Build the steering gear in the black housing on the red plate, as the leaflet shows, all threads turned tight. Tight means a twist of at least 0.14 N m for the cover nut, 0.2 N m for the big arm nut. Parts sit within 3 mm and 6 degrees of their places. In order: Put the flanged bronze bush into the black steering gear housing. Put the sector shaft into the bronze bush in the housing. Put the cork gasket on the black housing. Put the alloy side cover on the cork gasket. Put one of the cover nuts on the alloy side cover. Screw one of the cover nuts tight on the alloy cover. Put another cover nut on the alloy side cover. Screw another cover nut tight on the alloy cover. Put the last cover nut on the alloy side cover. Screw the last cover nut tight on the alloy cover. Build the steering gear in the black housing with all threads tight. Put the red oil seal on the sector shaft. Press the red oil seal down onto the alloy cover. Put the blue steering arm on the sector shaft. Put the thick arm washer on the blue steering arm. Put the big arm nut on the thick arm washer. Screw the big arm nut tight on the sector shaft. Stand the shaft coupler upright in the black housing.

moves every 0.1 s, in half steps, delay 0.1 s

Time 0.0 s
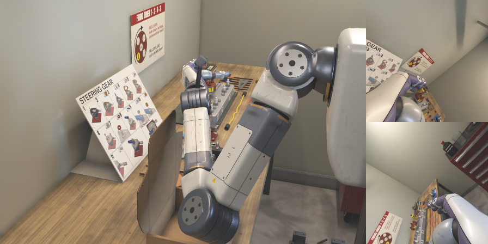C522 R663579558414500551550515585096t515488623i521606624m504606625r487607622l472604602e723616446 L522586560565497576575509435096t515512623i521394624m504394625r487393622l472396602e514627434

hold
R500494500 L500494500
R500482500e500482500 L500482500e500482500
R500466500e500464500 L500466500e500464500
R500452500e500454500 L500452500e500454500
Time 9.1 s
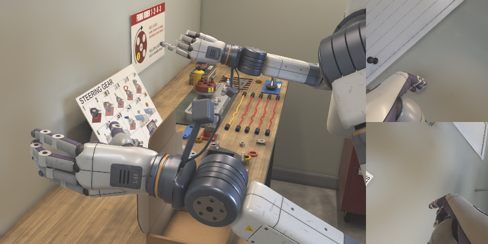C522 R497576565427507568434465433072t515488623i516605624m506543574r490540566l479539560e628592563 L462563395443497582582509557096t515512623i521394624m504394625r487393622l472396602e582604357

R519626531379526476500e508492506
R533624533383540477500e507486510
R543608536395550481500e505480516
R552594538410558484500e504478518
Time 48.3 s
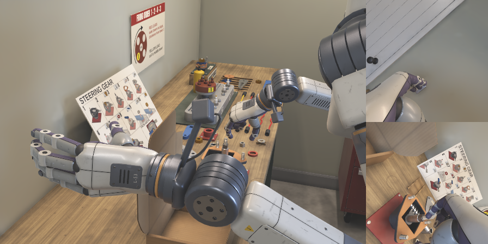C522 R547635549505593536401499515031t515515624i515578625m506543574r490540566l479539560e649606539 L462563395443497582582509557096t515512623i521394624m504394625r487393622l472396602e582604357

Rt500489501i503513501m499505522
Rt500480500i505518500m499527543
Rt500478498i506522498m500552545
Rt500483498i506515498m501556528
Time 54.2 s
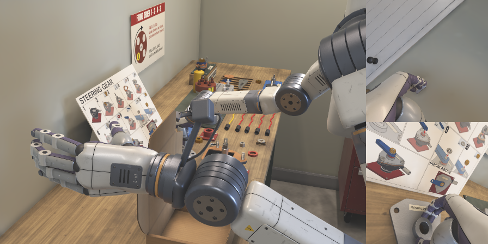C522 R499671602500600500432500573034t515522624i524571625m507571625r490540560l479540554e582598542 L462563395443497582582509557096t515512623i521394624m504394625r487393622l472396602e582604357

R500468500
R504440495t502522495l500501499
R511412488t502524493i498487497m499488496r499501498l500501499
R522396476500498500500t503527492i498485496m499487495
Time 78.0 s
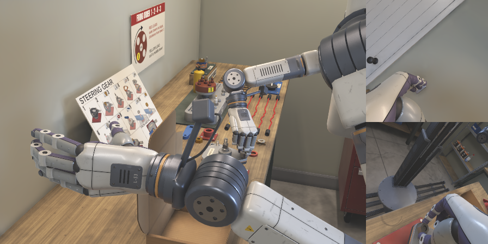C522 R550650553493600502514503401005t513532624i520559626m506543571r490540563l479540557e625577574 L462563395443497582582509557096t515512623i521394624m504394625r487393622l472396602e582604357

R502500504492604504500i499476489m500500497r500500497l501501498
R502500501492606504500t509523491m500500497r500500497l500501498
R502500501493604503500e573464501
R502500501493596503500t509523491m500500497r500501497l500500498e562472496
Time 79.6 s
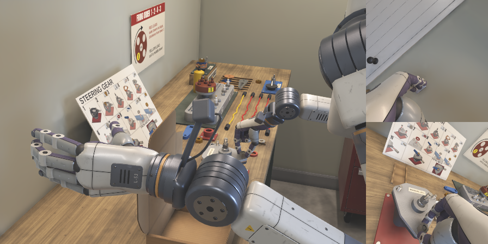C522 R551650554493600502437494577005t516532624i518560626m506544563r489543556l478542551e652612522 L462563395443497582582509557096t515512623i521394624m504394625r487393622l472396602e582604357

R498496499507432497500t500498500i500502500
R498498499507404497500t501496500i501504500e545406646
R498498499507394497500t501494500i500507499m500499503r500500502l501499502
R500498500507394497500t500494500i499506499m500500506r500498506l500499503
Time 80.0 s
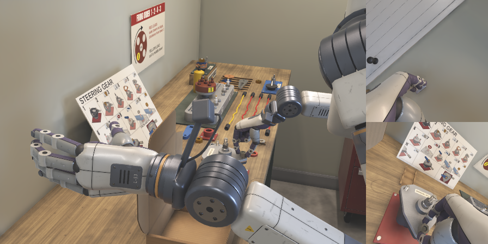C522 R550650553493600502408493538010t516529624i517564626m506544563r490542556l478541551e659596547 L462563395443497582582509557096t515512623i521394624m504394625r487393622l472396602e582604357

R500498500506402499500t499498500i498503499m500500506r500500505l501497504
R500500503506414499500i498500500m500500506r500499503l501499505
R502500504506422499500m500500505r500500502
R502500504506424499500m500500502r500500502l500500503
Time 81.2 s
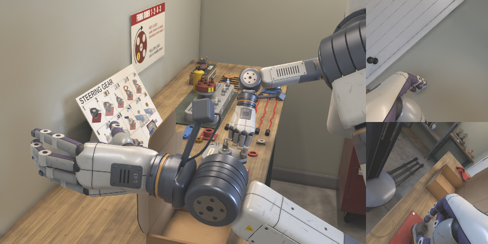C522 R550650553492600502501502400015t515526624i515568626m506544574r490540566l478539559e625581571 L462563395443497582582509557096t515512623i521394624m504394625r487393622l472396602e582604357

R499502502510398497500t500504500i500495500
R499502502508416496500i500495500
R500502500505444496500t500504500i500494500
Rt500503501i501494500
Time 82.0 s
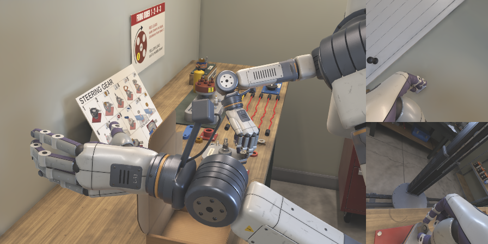C522 R550650553493600502548506413008t515531625i515564626m506544574r490540566l478539559e618581571 L462563395443497582582509557096t515512623i521394624m504394625r487393622l472396602e582604357

R502500501492614504500t503523491i505472489
R502500501492616504500m500500497r500500497l501500497
R500500503490616503500i505475490m500500497r500500497
R500500503490616503500m500500497l501500498
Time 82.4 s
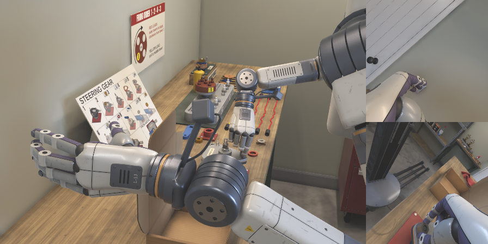C522 R550650553493600503471501404005t515532624i515561625m506544571r490540563l479539557e637580571 L462563395443497582582509557096t515512623i521394624m504394625r487393622l472396602e582604357

R502500501492608504500m500500497r500500497l500500498e577464499
R502500501495596504500e562472496
R501500498495588504500i505474489m500500497r500501497l500500498e555500478
R500500497495582504500e549524464
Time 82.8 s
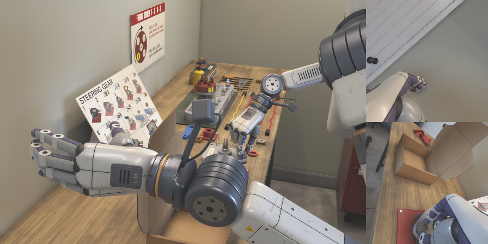C522 R550650554494600503415496448005t516533623i515562626m507544568r490540560l479539554e651576569 L462563395443497582582509557096t515512623i521394624m504394625r487393622l472396602e582604357

R500500497495574504500m500500497r500501498l501501498
R500498500496548502500
R500498500499522502500m500500497r500501498l500501498
hold
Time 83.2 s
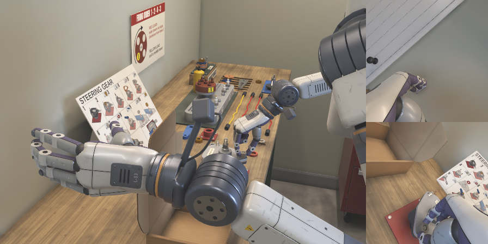C522 R550650554493600502401493488005t516533624i515561626m507544565r490541558l479540552e656581563 L462563395443497582582509557096t515512623i521394624m504394625r487393622l472396602e582604357

hold
Rt501521492m500501499r499502499l500501499
hold
hold
R498498499
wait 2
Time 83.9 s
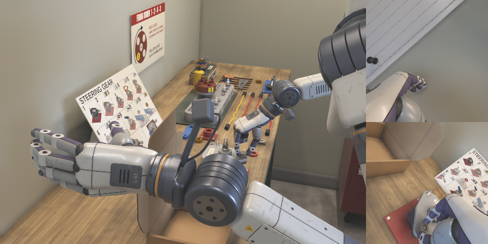C522 R550650554493600503401493489006t516532624i515561626m507545562r490543556l478542551e656581563 L462563395443497582582509557096t515512623i521394624m504394625r487393622l472396602e582604357

R500496497502474501500t500512496i502485495
R500496497503448500500t500501500i500499500
R499498502504432498500t501498500i500502500
R500498503504428498500t501497500i500504500
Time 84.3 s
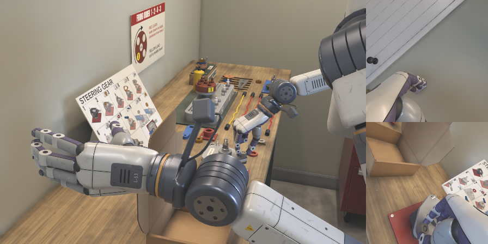C522 R550650553493600503408495460008t516531624i515562626m507545562r490543556l478542551e651575569 L462563395443497582582509557096t515512623i521394624m504394625r487393622l472396602e582604357

R502498501506420499500t500495500i500507500m500500502r500499502l500499501
R501498498507410497500t499495500i499506499m500499505r500498504l500499503
R500498497507400497500t499498500i500503499m500497506r501497505l501498506
R498500499507398497500m500500505r500499506
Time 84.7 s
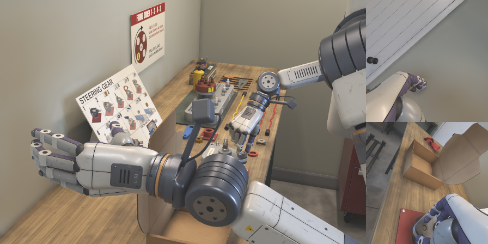C522 R550650554493600503448499414015t516526624i515568625m507544567r490541559l478540554e641578571 L462563395443497582582509557096t515512623i521394624m504394625r487393622l472396602e582604357

R498500499507398497500i500499500m500500503l500499502
R500502500508398496500m500500502r500500504l500500502
R500502500508396496500m499500502r500500502
R500502500508398496500m499500502r500500502e414500502
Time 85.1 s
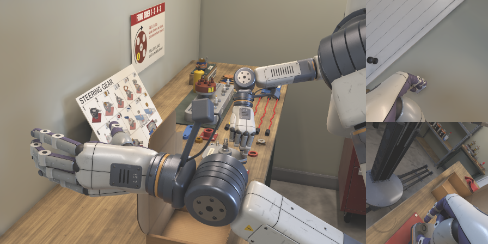C522 R550650553492600502517503402014t515526624i515568625m507543570r490540564l478539557e624581571 L462563395443497582582509557096t515512623i521394624m504394625r487393622l472396602e582604357

R500502500508406496500t500503500i500496500m500500504r500500502l501500502
R500502503508420496500m500500504
R500502500507440497500t500503500i500495500
R500502500503470500500t500503500i501495500
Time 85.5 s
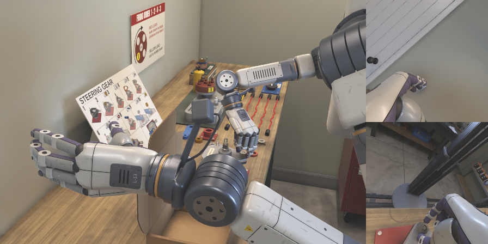C522 R550650553492600502568507427010t515529624i515565625m506543574r490540566l479539559e611581571 L462563395443497582582509557096t515512623i521394624m504394625r487393622l472396602e582604357

R502502501500504500500i500499500
R502502501497536500500t500503501i500501500
R502502501496564502500e541498505
R500502500493588503500t500502499i501494498r500500499
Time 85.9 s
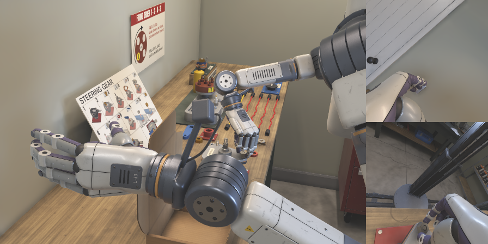C522 R550650553492600503552506415009t515531625i515565626m506544574r490540566l479539559e615581571 L462563395443497582582509557096t515512623i521394624m504394625r487393622l472396602e582604357

R500500500493600503500t501512496i502484496m500500497r500500497l500500498
R502500501493606503500t503520492i504476491
R502498501492608504500t504523491i504477491m500500497r500500497l501500497
R502498501492608504500t506524491i504477491m500500497r500500497e593476501
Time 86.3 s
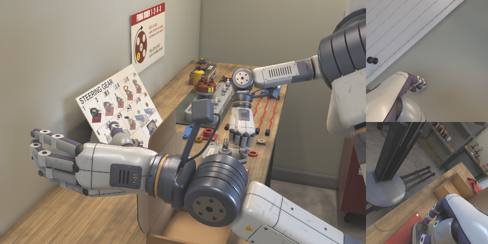C522 R550650553493600503483502401005t513532624i517561625m506544572r490540564l479539557e631580572 L462563395443497582582509557096t515512623i521394624m504394625r487393622l472396602e582604357

R503498500492604504500m500500497r500500497l501501498
R503498500492604504500m500500497r500500497l500500498
R506498499492600504500t509521492i495478490m500500497r500500497l500500498
R504498498493592503500t513520493i494478490m500500497l500500498e559492483
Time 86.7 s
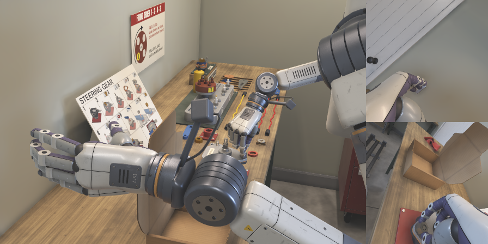C522 R550651554493600503422497437000t508536622i526558625m506544568r490540560l479540554e646574572 L461563395443497582582509557096t515512623i521394624m504394625r487393622l472396602e582604357

R502498494492586504500t515519492i494478489m500500497r500501497l500501498e558532458
R501498496495586504500e557568428
R500498497495588504500t515522491i500478490m500500497l500501498e549590405
R500498497495594504500t512523492i501479491m500501498r499501498
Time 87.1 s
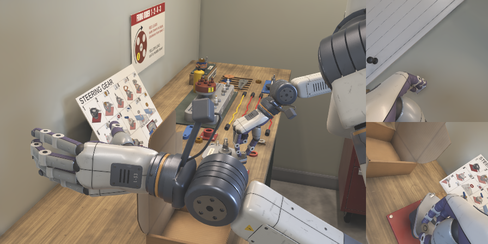C522 R550651554493600502400494493005t515532624i518560625m506544565r490541557l479541552e657585559 L462563395443497582582509557096t515512623i521394624m504394625r487393622l472396602e582604357

R500496497495602504500
R500496497493608503500
R500496497493608503500t502522492i504479492m500501499r500502499l500501500
R498496496495600504500
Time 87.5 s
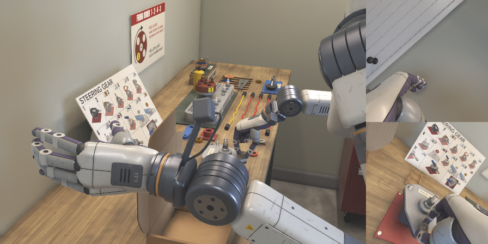C522 R551651554493600502421494561005t522533624i515560625m506545563r490542556l478541551e656608529 L462563395443497582582509557096t515512623i521394624m504394625r487393622l472396602e582604357

R498496496496586502500t499521491i504479491
R497496498499546502500t500511496i501489496r500499500
R496494499503488500500t501500500i499499500m500499501l500499500
R497494500506436499500t502498500i499502500
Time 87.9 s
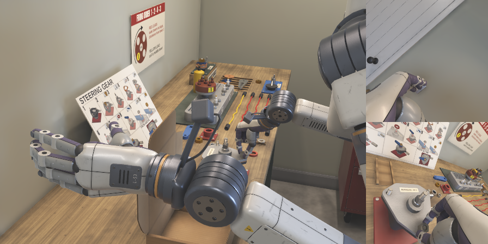C522 R550650554493600503444494583006t520532624i515561626m506545562r490542556l478542551e649615515 L461563395443497582582509557096t515512623i521394624m504394625r487393622l472396602e582604357

R498494499507406497500t502496500i500504500
R500498497507392497500t499495500i500505499m500500502r500499502l501500501
R498500499507388497500t496495500i500505499m500497504r500499504l501498503
R500500500507392497500t495497500i500503500m500499507l501498505
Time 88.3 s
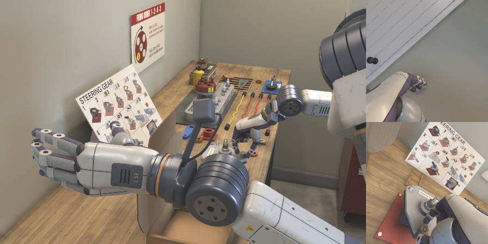C522 R550650553493600503404492525013t521527624i515567625m506544565r490541558l478541552e659597545 L462563395443497582582509557096t515512623i521394624m504394625r487393622l472396602e582604357

R502498501506404499500t495499500i500501500m500500504r500499506l500499503
R503500502504412498500m500501505l500500502
R502500504504416498500m500501505r500500504l500500502
R501498506506418499500t499500500r500500502
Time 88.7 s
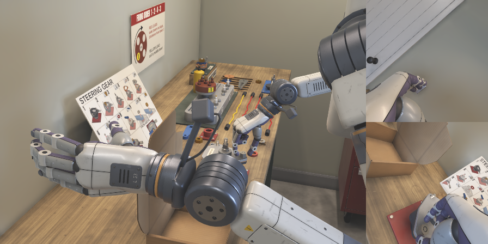C522 R550650553493600503407495463015t516526624i515568625m507543572r490540563l478539556e653578567 L462563395443497582582509557096t515512623i521394624m504394625r487393622l472396602e582604357

R499498502506416499500r500500502
R498500499505406496500r500500502l501500502
R498500499507396497500
R498500499507388497500
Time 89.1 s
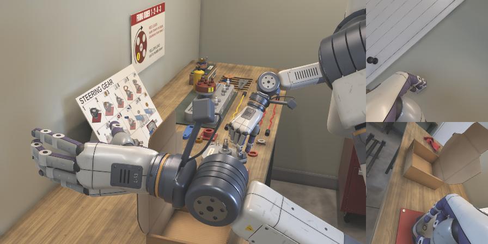C522 R550650554493600503449499414015t515526624i515568625m507544574r490540566l479539558e641580570 L462563395443497582582509557096t515512623i521394624m504394625r487393622l472396602e582604357

R498500499507388497500l500500501
R498502499508388496500
R500502500508392496500t500504500i500496500
R500502500508406496500
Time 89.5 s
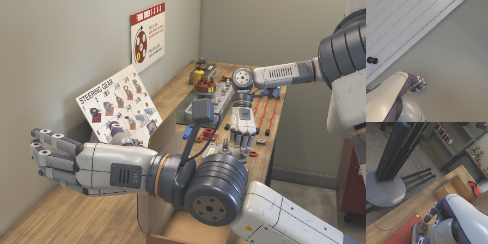C522 R550650553492600502524504403014t515527624i515567625m507544574r490540566l479539559e622583570 L462563395443497582582509557096t515512623i521394624m504394625r487393622l472396602e582604357

R500502500507426497500
R500502500504458498500t500503500i500496500
R500500500501492498500t499503500i500496500
R502500501500530500500i500496500
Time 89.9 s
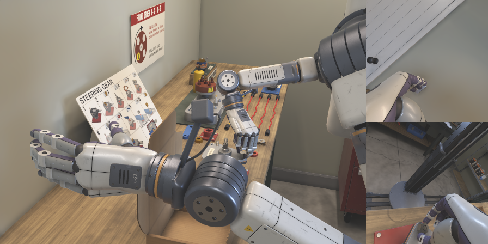C522 R550650553492600502555506416008t516530624i515563625m507544574r490540566l479539559e615583570 L462563395443497582582509557096t515512623i521394624m504394625r487393622l472396602e582604357

R502502501497562500500t500503499i501496499e544496504
R502502501493590503500t502512496i502487496m500500498r500500497l500500498
R500500500492608504500t503521493i504479492m500500497l501500497
R502500501492618504500t503522492i503479491m500500497r500500497
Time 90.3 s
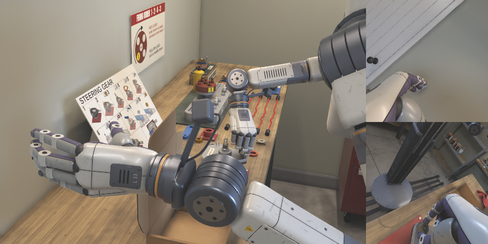C522 R550650553493600503501503400005t515532624i516561625m507544572r490540564l479539558e628583570 L462563395443497582582509557096t515512623i521394624m504394625r487393622l472396602e582604357

R502498501490618503500t503523492i503478491m500500497r500500497l501501497
R500498500490616503500t504522492m500500497r500500497
R499500502492610504500m500500497r500500497l500500498
R500500500494602505500m500500497r500500497l500500498
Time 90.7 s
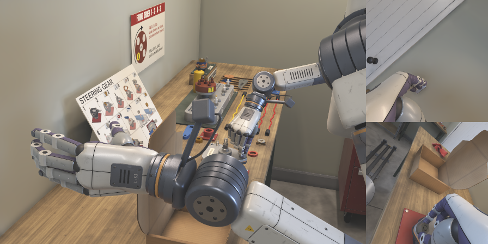C522 R550651554494600503429497430005t514533624i515561625m507544569r490540561l479540555e646579569 L462563395443497582582509557096t515512623i521394624m504394625r487393622l472396602e582604357

R498498499494594505500e562512466
R498498496492590504500m500500497r500501497l500501498e558564426
R498498496492594504500e553596393
R497498498492600504500
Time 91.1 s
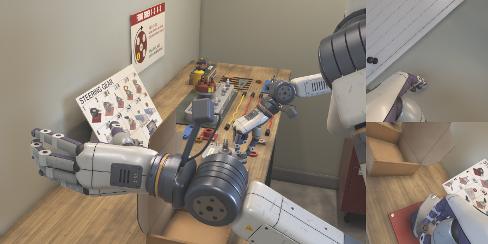C522 R550651553493600502401493488005t514533624i515561625m507544565r490541558l479540552e658588557 L462563395443497582582509557096t515512623i521394624m504394625r487393622l472396602e582604357

R496498499493608503500t505522492m500501497r499501499l500501499
R497498500493612503500
R499498502493606503500
R499498502496588502500t505522492r500501499
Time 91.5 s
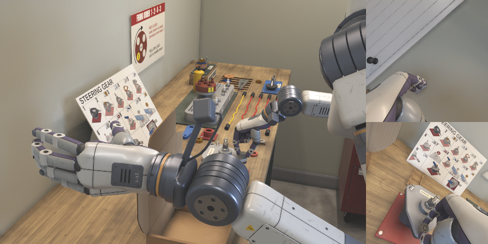C522 R550650553492600502419493558005t515533624i515561625m507545563r490542557l478541551e656610525 L462563395443497582582509557096t515512623i521394624m504394625r487393622l472396602e582604357

R498498499497552500500
R498498499500522500500
hold
hold
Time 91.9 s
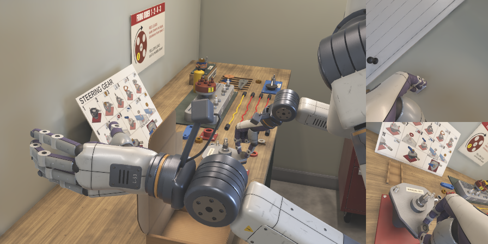C522 R551651553493600502435493576005t515533624i515561625m507545563r490542556l478542551e650615513 L462563395443497582582509557096t515512623i521394624m504394625r487393622l472396602e582604357

hold
hold
hold
R497498500
hold
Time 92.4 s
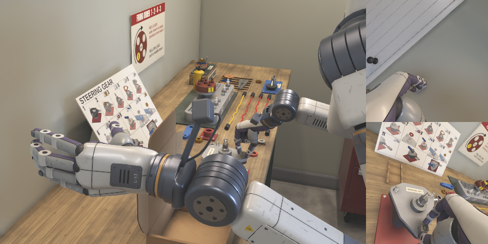C522 R550650553493600502435494576005t515533624i515561625m507545563r490542556l478542551e650615513 L462563395443497582582509557096t515512623i521394624m504394625r487393622l472396602e582604357

hold
hold
R497498500502472501500t503513496i502488496
R497496500503442500500t500501500i500499500
R497496500506416499500t500498500i500502500
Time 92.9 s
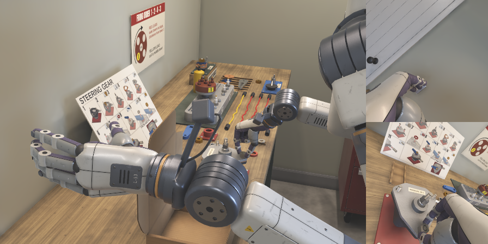C522 R550650553493600502422493562007t515532624i515561625m507545563r490542556l478542551e654611522 L462563395443497582582509557096t515512623i521394624m504394625r487393622l472396602e582604357

R496498499507400497500t500497500i500504500
R498500499507394497500t500497500i500504500
R502500501507396497500
R503500502507400497500t499500499
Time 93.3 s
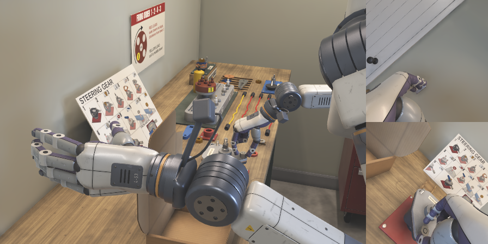C522 R550650553493600503400493496014t516526625i515565625m507545563r490542556l478542551e658590554 L462563395443497582582509557096t515512623i521394624m504394625r487393622l472396602e582604357

R504500505507404497500e449404604
R504502505505406496500t499501499e442440569
R502500504504406498500
R500500500504402498500i500501500m500499505r500498503l500499503
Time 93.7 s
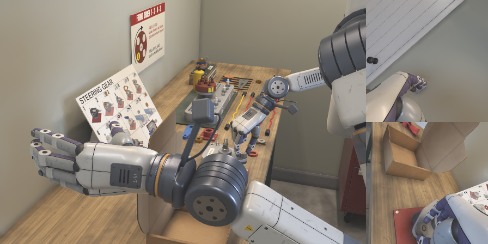C522 R550650554493600503424497435013t515527624i515566625m507545563r490542556l478542551e647578569 L462563395443497582582509557096t515512623i521394624m504394625r487393622l472396602e582604357

R500500497506396499500t500499501m500499506r500498506
R500500500507392497500m500500506r500498506l501498506
R500500500508390496500m500498505r500500503
R500502500508390496500m499498504r500500502l500500503
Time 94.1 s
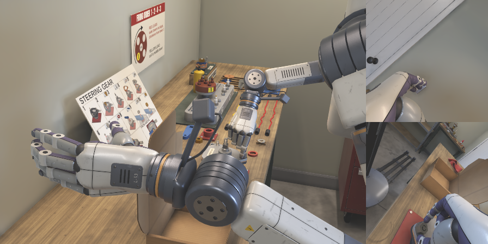C522 R550650553492600502488501401014t515526624i515567626m507544569r490540562l479539557e631582570 L462563395443497582582509557096t515512623i521394624m504394625r487393622l472396602e582604357

R500502500508392496500m499499504r500500502l500500502
R500502500509396494500t500506500i500495500m500501503r500500504l500500502
R500502500508410496500r500500503
R502502501507434497500i500494500
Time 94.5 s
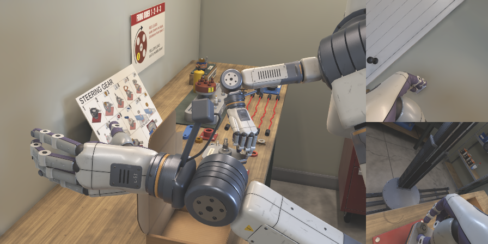C522 R550650553492600501556506417009t515530625i515564626m507543573r490540566l478539559e615583570 L462563395443497582582509557096t515512623i521394624m504394625r487393622l472396602e582604357

R500502503504466498500t500505500i500499500
R502502501501500498500t500503499i500495499
R500502500500536500500t501512496i502486495m500500498r500500498l501500499e519496504
R502502501496566502500t502519492i504477491m500500497r500500497l501500497
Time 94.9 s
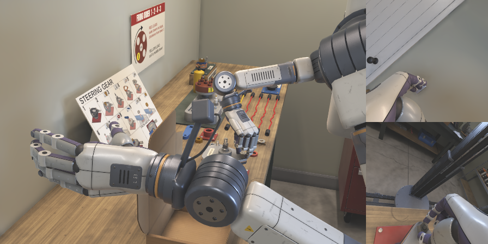C522 R550650553493600502560506420006t515532624i515563626m507544573r490540566l479539559e613583570 L462563395443497582582509557096t515512623i521394624m504394625r487393622l472396602e582604357

R500500500493592503500t503523491i504476490m500500497
R502500501492608504500t503523491m500500497r500500497
R502500501492614504500m500500497r500500497l500500498
R500500500490612503500m500500497l500500498
